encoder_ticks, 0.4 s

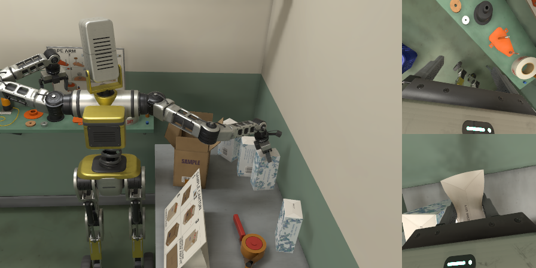R joints 101 133 -104 71 74 -62 29, -12 -790 194, 2 -38 -93, -100 -5 0, 50. L joints 113 74 -88 131 100 -104 88, 333 291 385, 18 11 -98, 50 -86 0, 110. Torso joints 477. Base. Camera -1550 -185 1400, 82 -13 -56, -12 -99 7
3199,3565,866,2853,2891,1339,2380,50,3339,2887,1052,3543,3182,865,3046,110,477,0,0,2048

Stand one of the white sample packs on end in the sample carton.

3192,3567,876,2856,2893,1333,2379,48,3339,2887,1052,3543,3182,865,3045,110,477,0,0,2048
